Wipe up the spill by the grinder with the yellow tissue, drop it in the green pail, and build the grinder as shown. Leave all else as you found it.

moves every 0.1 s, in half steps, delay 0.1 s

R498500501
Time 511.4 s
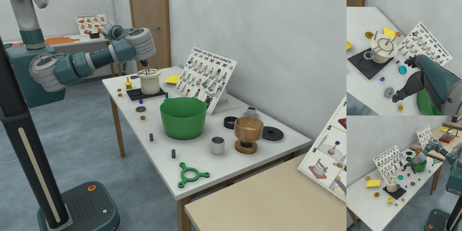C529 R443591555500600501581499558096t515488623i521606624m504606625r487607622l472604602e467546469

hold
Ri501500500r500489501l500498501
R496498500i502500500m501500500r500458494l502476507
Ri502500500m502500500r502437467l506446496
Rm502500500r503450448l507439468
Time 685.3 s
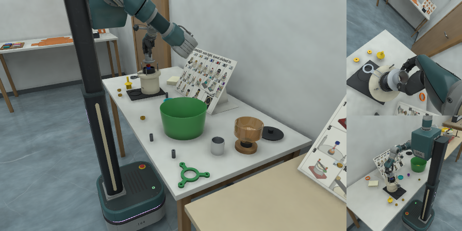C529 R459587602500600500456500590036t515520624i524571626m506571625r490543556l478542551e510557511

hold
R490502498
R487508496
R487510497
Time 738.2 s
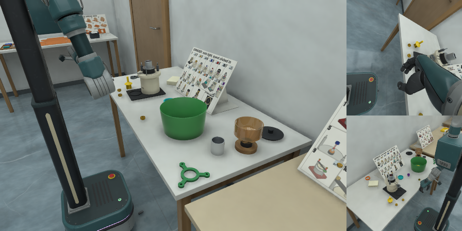C529 R386611546503600492519507598032t515524624i524570625m506571625r490540566l478539560e422581458

R479480524513508504500
R489506514
R496534504503502501500
R498562501e508496485
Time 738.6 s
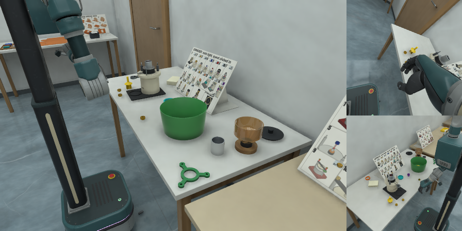C529 R382609551500600500524500597032t515524624i524570625m506571625r490540566l478539560e419582458

R499582498
R500588500
R498584501
R498566501
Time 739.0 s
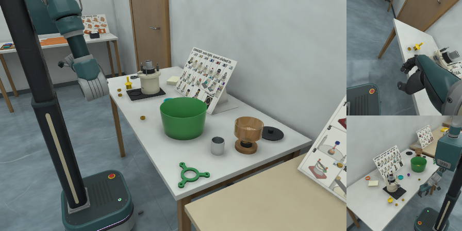C529 R382626551500600500524500597032t515524624i524570625m506571625r490540566l478539560e420581455

R500548500e502500499
R500524500
hold
R498500501
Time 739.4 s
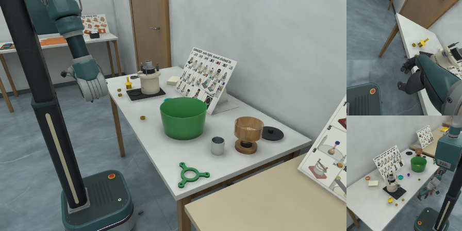C529 R382634551500600500524500597032t515524624i524570625m506571625r490540566l478539560e420581455

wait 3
R499502503
hold
R501502502
hold
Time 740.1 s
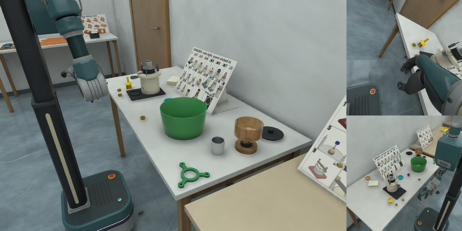C529 R382634551500600500524500597032t515524624i524570625m506571625r490540566l478539560e420581455

hold
hold
B498500500
B490500500
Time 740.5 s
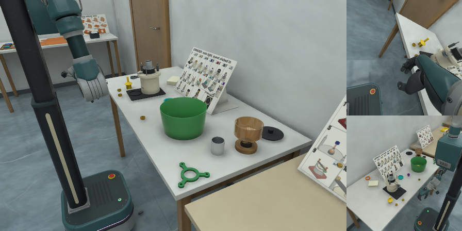C529 R383634551500600500524500597032t515524624i524570625m506571625r490540566l478539560e420581455

B480500500
B468500500
B459500500
B451500501
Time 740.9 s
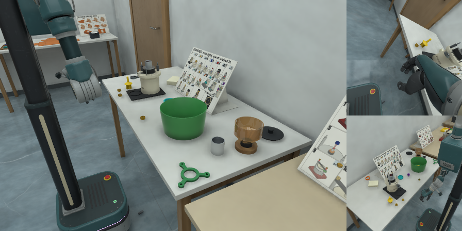C529 R372634546500600500524500597032t515524624i524570625m506571625r490540566l478539560e409581450

B445500501
B441500501
B439500500
B439500500
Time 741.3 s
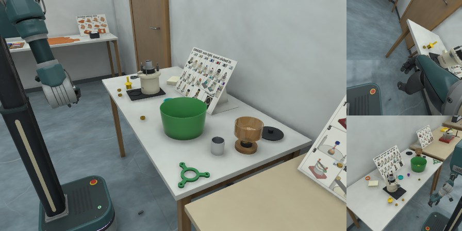C529 R350634535500600500524500597032t515524624i524570625m506571625r490540566l478539560e387581440

B441500500
B445500501
B451500501
B458500501
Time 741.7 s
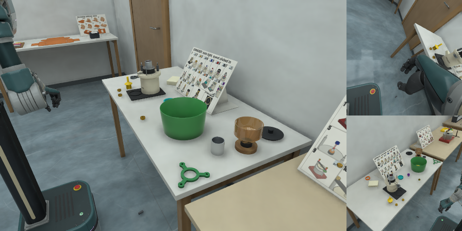C529 R330634526500600501524499597032t515524624i524570625m506571625r490540566l478539560e370581432

B467500500
B477500500
B488500500
hold
